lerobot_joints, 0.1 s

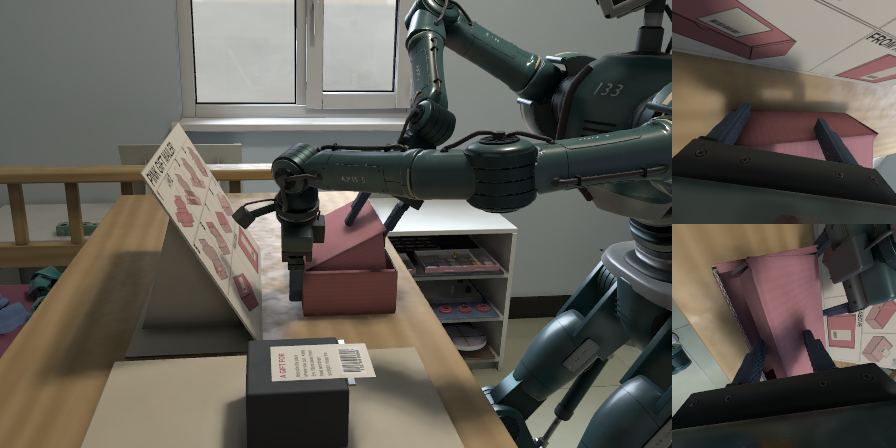R joints 121 11 -126 111 78 -57 14, 475 -31 116, 50 -2 -87, 87 -2 50, 52. L joints 83 8 -91 48 102 -72 35, 600 8 50, 0 -34 -94, -2 -94 34, 90. Torso joints 338. Base. Camera 651 996 458, -11 -94 -31, -99 11 2
{"right_j1.pos": 121.5, "right_j2.pos": 10.8, "right_j3.pos": -126.2, "right_j4.pos": 110.6, "right_j5.pos": 77.7, "right_j6.pos": -57.3, "right_j7.pos": 14.1, "right_grip.pos": 47, "left_j1.pos": 83.5, "left_j2.pos": 8.3, "left_j3.pos": -91.2, "left_j4.pos": 48.0, "left_j5.pos": 102.3, "left_j6.pos": -71.6, "left_j7.pos": 35.2, "left_grip.pos": 82, "t1.pos": 337.9, "forward.pos": 0.0, "left.pos": 0.0, "turn_left.pos": 0.0}

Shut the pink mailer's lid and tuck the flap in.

{"right_j1.pos": 120.7, "right_j2.pos": 10.4, "right_j3.pos": -126.5, "right_j4.pos": 112.6, "right_j5.pos": 75.9, "right_j6.pos": -57.5, "right_j7.pos": 17.1, "right_grip.pos": 59, "left_j1.pos": 83.5, "left_j2.pos": 8.2, "left_j3.pos": -91.2, "left_j4.pos": 48.0, "left_j5.pos": 102.4, "left_j6.pos": -71.9, "left_j7.pos": 34.8, "left_grip.pos": 82, "t1.pos": 337.6, "forward.pos": 0.2, "left.pos": 0.1, "turn_left.pos": 0.0}
